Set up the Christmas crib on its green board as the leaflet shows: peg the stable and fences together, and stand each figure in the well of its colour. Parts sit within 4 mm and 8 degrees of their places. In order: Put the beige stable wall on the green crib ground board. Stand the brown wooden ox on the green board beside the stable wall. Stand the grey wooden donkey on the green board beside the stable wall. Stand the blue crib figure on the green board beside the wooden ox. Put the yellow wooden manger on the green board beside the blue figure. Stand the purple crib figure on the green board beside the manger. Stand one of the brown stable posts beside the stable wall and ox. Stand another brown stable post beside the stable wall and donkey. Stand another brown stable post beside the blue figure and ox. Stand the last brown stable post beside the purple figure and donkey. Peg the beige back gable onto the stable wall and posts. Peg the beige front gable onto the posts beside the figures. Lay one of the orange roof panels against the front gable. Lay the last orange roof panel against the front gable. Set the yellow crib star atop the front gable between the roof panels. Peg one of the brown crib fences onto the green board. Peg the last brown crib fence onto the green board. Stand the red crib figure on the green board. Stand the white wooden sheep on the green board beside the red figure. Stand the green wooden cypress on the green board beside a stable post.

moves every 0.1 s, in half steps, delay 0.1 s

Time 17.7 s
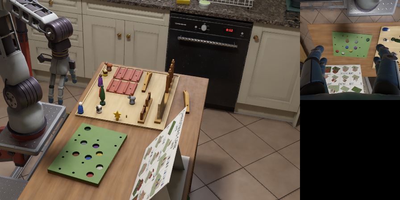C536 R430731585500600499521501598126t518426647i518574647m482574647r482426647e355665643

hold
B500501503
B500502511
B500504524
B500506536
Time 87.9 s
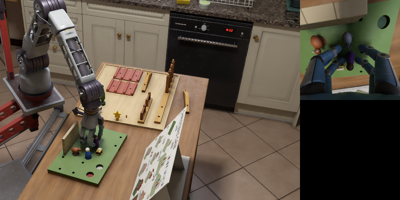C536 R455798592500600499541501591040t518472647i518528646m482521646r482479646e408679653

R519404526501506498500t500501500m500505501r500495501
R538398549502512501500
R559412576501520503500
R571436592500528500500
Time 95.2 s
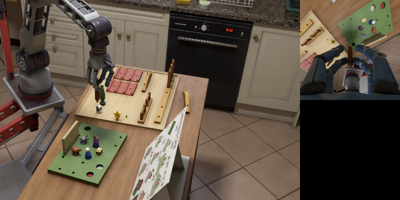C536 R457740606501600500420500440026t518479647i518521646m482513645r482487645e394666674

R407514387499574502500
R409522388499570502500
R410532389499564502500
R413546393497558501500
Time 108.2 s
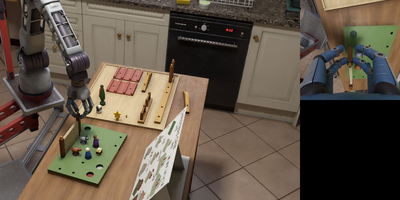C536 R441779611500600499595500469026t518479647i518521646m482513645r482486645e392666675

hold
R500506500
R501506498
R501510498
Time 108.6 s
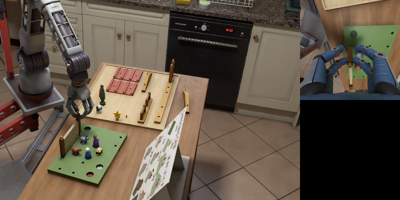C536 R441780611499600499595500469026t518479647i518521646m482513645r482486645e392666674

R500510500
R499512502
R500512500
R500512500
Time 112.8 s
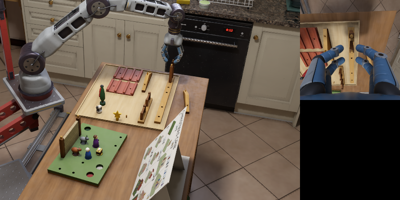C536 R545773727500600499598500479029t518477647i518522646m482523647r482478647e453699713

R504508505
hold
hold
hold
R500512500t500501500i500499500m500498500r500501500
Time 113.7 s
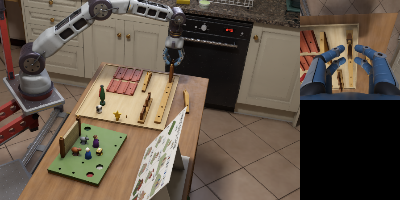C536 R546780728501600499598499479023t518481646i518519646m482519646r482481646e454701714

R501524498
R500510500501500498500i500502501r500497501
hold
hold
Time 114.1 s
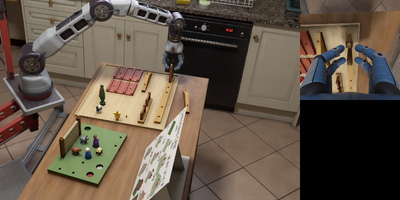C536 R546784728501600500598499479025t518479647i518520646m482521647r482480647e454701714

hold
hold
Rm500490498r500510498
Rm500489497r500512497
Rm500489497
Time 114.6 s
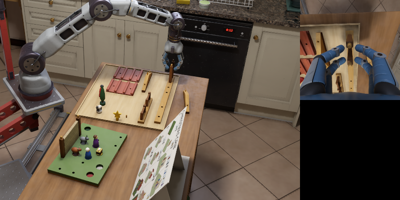C536 R546784728501600500598499479025t518479647i518521647m482515645r482485646e454701714

Rm500489496r500511496
Rm500488495r500512495
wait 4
R500490500
R500474500
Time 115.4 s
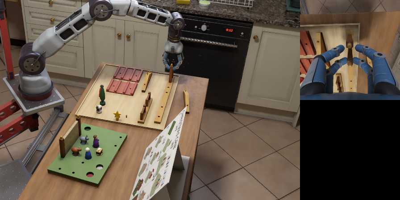C536 R546784728501600500598499479026t518479647i518521647m482513645r482487645e454701714

R497444493
R491422480
R470416445
R450428409
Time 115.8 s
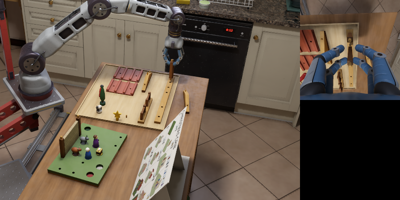C536 R545772725501600500598499479026t518479647i518521647m482513645r482487645e450696711

R435452383
R430476376499502502500
R429492370
R427496369499502502500
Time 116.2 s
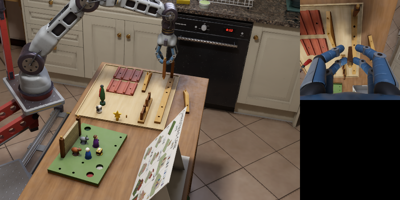C536 R532764702501600500598499478026t518479647i518521647m482513645r482487645e436683700

R429500370500502500500
R428500372500504500500
R428500372
R427498369499504502500
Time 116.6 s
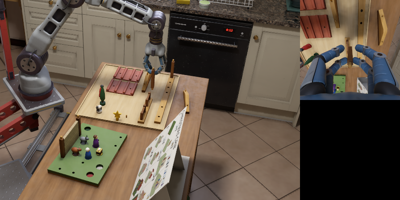C536 R517764676501600500597499476026t518479647i518521647m482513645r482487645e425675690

R429500370
R429500370
R428500372499502502500
R427498369497504501500
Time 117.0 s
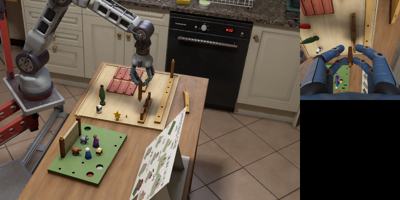C536 R502764650501600500597499475026t518479647i518521647m482513645r482487645e417672682

R429500370497504501500
R429500370
R429500370500504500500
R428500372
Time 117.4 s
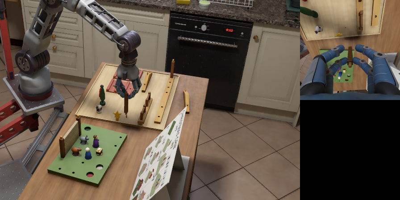C536 R487764624501600499596499473026t518479647i518521647m482513645r482487645e411672673

R429500370499504502500
R428500372
R429500370
R429500370498502499500
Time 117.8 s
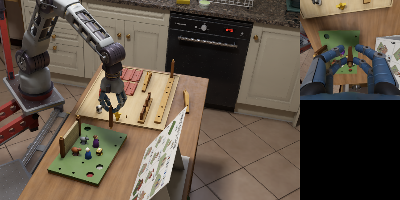C536 R472764598500600500596500471026t518479647i518521647m482513645r482487645e408675661

R429508370
R429518375497502501500
R437544387499502502500
R447564410
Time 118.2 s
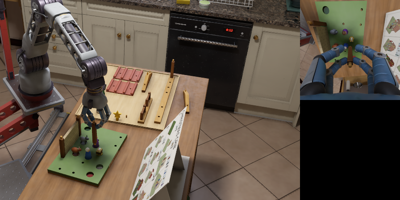C536 R457766572500600499595499469026t518479647i518521647m482513645r482487645e406682647

R463568461
R476552509
R487530529
R494516522
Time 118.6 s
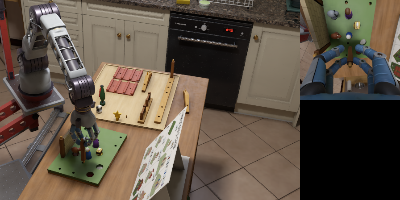C536 R450778566500600500595500469026t518479647i518521647m482513645r482487645e405683644

R498506511
hold
hold
hold
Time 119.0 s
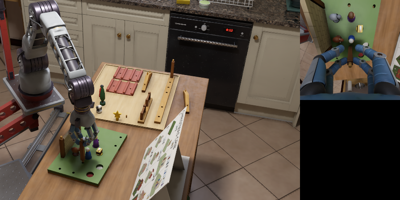C536 R450779568500600499595500469026t518479647i518521647m482513645r482487645e405683645

hold
R500500500499500502500
R500502500
R500506500
R500508500
R500510500
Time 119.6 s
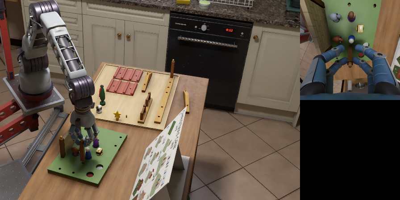C536 R450780568499600499595500469026t518479647i518521647m482513645r482487645e405683644

R500510500
R500512500
R500512500
R500512500
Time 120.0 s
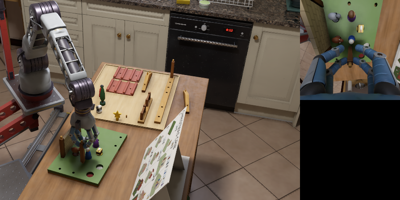C536 R450782568499600499595500469026t518479647i518521647m482513645r482487645e406683644

R500508500
hold
R500502500
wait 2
Rm500492497r500509497
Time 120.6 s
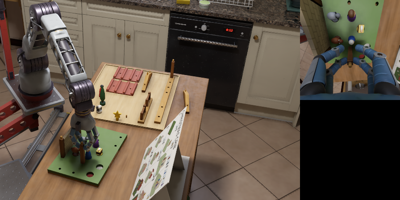C536 R450784568499600499595500469026t518479647i518521647m482513645r482487645e406684643

R500498500m500497499r500503499
Rm500501500r500499500
Rt500499500i500501500
Rt500498500i500502500m500501500r500499500
R500498500t500498500m500501500r500499500
R500492500t500498500i500502500m500502500r500498500
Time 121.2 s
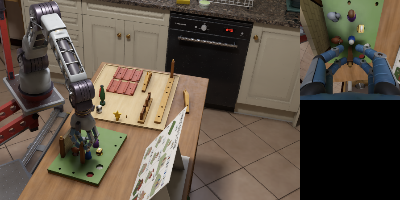C536 R450783568499600499595500469029t518478647i518522647m482515645r482485646e406684643

R501480503t500499500i500501500
R508458517m500504500r500496500
R519442535t500501500m500505501r500495501
R540446569m500505501r500495501
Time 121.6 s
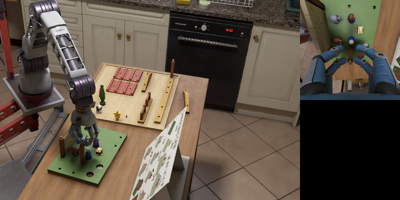C536 R452776571499600499595500469030t518477647i518523647m482519645r482481646e405681647

R556464600r500496501
R567482620502498501500m500502501
R568494623
R570500624m500501500
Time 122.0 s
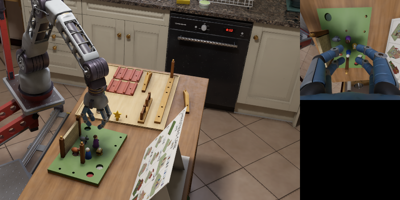C536 R464771593499600499595501470029t518478647i518523647m482522647r482478647e407675660

R570500624501498498500
R570500624
R570500624501496498500
R570500624
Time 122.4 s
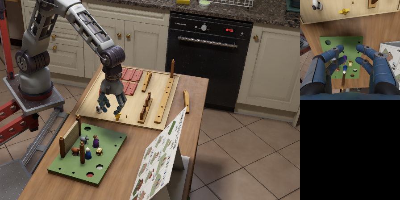C536 R479771618500600499596500471029t518478647i518523647m482522646r482478647e410672672

R570500624
R570500624503498499500
R570500624503496499500
R570500624
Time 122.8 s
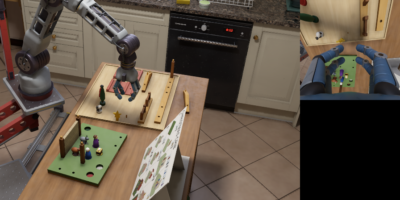C536 R493771643500600499596500473029t518478647i518523647m482522646r482478647e414672681

R570502624500498500500
R570500624500496500500
R570500624
R571500622
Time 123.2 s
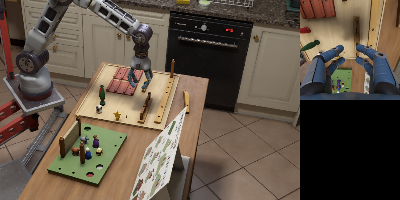C536 R507771668500600499597500475029t518478647i518523647m482522646r482478647e422674689

R571500622501498498500
R570500624501496498500
R571500625
R570502624503498499500
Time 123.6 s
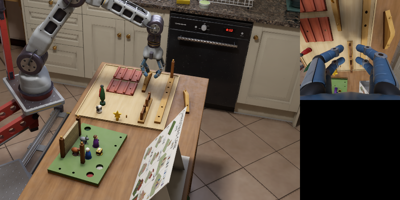C536 R522771693500600499597500477029t518478647i518523647m482522646r482478647e432679698

R570502624501498498500
R570500624501498498500
R570500624501498498500
R569502621
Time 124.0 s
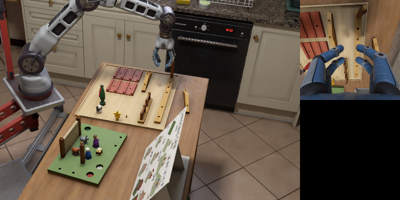C536 R536771718501600499598499478029t518478647i518523647m482522646r482478647e444689709

R565504617501498498500
R553508593
R538512568
R522514537
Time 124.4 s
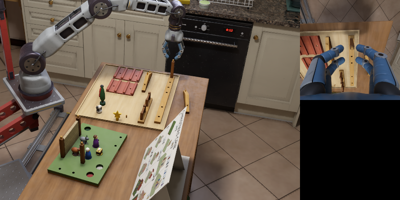C536 R547772738501600499598499479029t518478647i518523647m482522646r482478647e455703718

R510514518
R504506505
hold
R500500500
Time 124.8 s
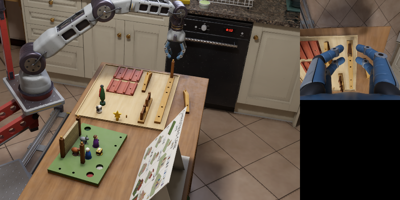C536 R549774740501600500598499479029t518478647i518523647m482522646r482478647e456705720

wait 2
R500514500t500501500i500498500m500499500r500502500
R500528500t500505498i500492498m500493498r500507498
R498540499t500501500i500498500m500499500r500501500
R498542499500498500500
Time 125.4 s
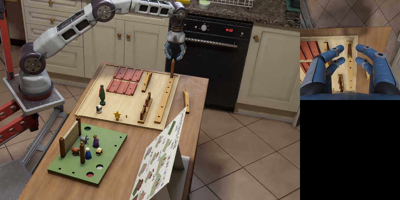C536 R549778740501600500598499479023t518480646i518519646m482520646r482481646e456705720

R500536500m500502501
R500526500
hold
hold
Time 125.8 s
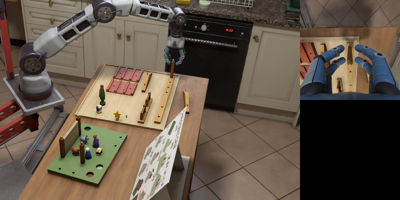C536 R549784740501600500598499480025t518479647i518520647m482521646r482479647e457706720

R500500500
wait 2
Rm500490498r500510498
Rm500489497r500511497
Rm500489497r500511497
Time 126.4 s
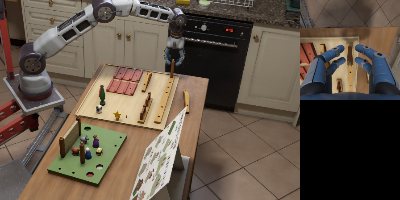C536 R549784740501600500598499480025t518479647i518520647m482517646r482483646e457706720

Rm500490497r500511496
Rm500489496r500512495
hold
hold
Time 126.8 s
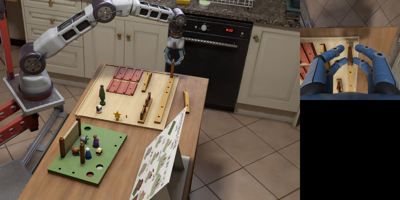C536 R549784740501600500598499480026t518479647i518520647m482513645r482487645e457706720

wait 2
R500490500
R500476500
R497448493
R490428482
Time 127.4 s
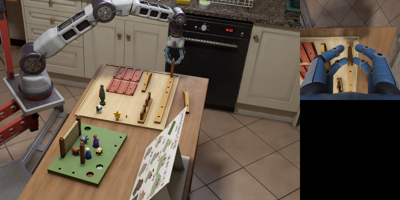C536 R549781740501600500598499480026t518479647i518520647m482513645r482487645e456705720

R468420448500502500500
R446434416
R432454389
R426478383499502502500
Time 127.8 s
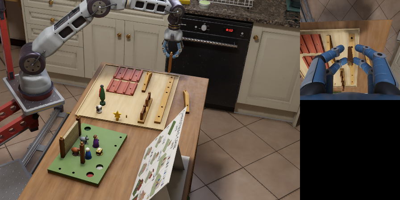C536 R541767728502600500598498479026t518479647i518521647m482513645r482487645e446691711

R425492377499504502500
R422496378
R423498376500504500500
R424500379
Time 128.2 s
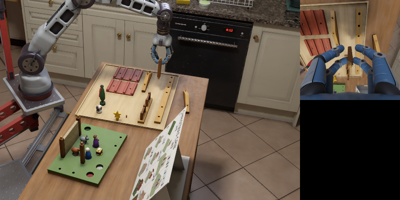C536 R525765703501600500597499477026t518479647i518521647m482513645r482487645e431679700

R425500377499504502500
R424498379
R423498376499504502500
R424500379
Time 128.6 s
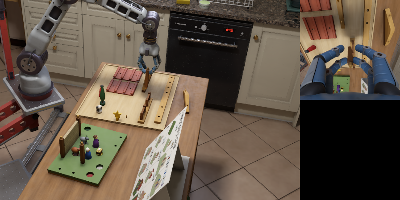C536 R510765679501600500597499475026t518479647i518521647m482513645r482487645e419672692

R425500377499504502500
R424500379499504502500
R423500376
R423500376497504501500
